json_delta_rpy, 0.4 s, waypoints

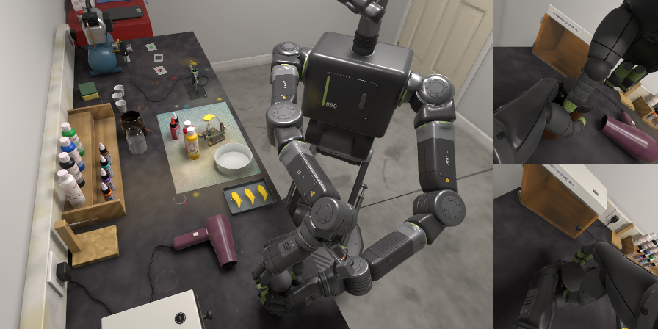R 645 18 112, 0 0 -100, 66 -75 0, 58, tips 14 10 124, 25 83 125, 6 84 126, -10 43 56, -22 42 51. L 644 -16 53, -4 -94 -34, -100 6 -4, 21, tips 15 -26 123, 20 -63 124, 4 -60 123, -13 -64 121, -27 -75 109. Camera 998 96 856, -63 -30 -72, -44 90 1

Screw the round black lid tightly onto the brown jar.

{"right": {"position": {"x": -0.6, "y": 0.8, "z": -1.3}, "rotation": {"roll": -0.3, "pitch": -0.1, "yaw": -0.1}, "grip": 0.80, "thumb": {"thumb_x": 1.8, "thumb_y": -10.6, "thumb_z": 0.0}, "index": {"index_x": -1.0, "index_y": 8.0, "index_z": 0.0}, "middle": {"middle_x": 0.2, "middle_y": 6.7, "middle_z": 0.0}, "ring": {"ring_x": 0.0, "ring_y": -1.6, "ring_z": 3.6}, "little": {"little_x": 0.0, "little_y": -1.5, "little_z": 3.6}}, "left": {"position": {"x": 1.1, "y": 1.5, "z": -0.5}, "rotation": {"roll": 0.2, "pitch": 0.4, "yaw": 0.2}, "grip": 0.06, "thumb": {"thumb_x": 2.0, "thumb_y": -27.5, "thumb_z": -8.6}, "index": {"index_x": -0.1, "index_y": 9.7, "index_z": -2.6}, "middle": {"middle_x": 0.0, "middle_y": 0.1, "middle_z": 0.0}, "ring": {"ring_x": 0.3, "ring_y": 3.2, "ring_z": -1.1}, "little": {"little_x": 0.4, "little_y": 3.8, "little_z": 0.0}}}
